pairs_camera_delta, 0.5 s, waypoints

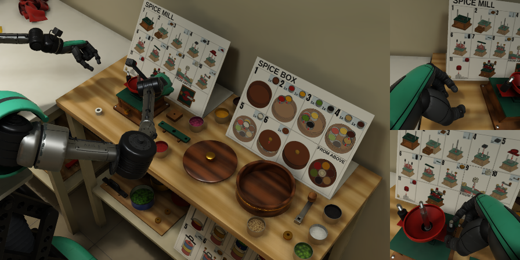R -152 -138 1666, -37 32 87, 66 -56 49, 16, tips 15 25 124, 15 69 125, 6 43 74, -10 40 66, -22 39 59. L -373 -243 1755, 60 73 32, -48 65 -59, 15, tips 15 -26 124, 15 -69 125, 7 -43 74, -10 -41 66, -21 -39 59. Base. Camera 1231, 0 -69 -72

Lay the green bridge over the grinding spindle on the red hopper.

R: position x=+16 y=-14 z=-38 grip=+1 thumb thumb_x=+0 thumb_y=+0 thumb_z=+0 index index_x=+0 index_y=+0 index_z=+0 middle middle_x=+0 middle_y=+0 middle_z=+0 ring ring_x=+0 ring_y=+0 ring_z=+0 little little_x=+0 little_y=+0 little_z=+0 | L: position x=+0 y=+0 z=+1 grip=+1 thumb thumb_x=+0 thumb_y=+0 thumb_z=+0 index index_x=+0 index_y=+0 index_z=+0 middle middle_x=+0 middle_y=+1 middle_z=-1 ring ring_x=+0 ring_y=+0 ring_z=+0 little little_x=+0 little_y=+0 little_z=+0 | base forward=+0 left=+0 turn_left=+0.0
